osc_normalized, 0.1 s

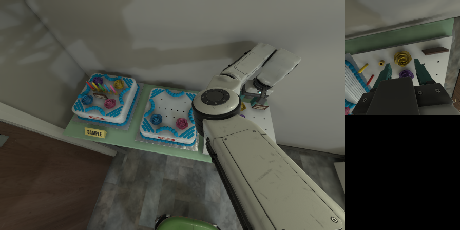R 886 -90 62, 0 0 -100, 0 -100 0, 63. Base. Head 10 64. Camera 503 206 579, 43 8 -90, 17 -99 0

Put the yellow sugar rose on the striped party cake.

[0.001, -0.001, -0.022, 0.000, 0.000, 0.000, -0.34, 0.000, 0.000, 0.000, 0.000, 0.000]
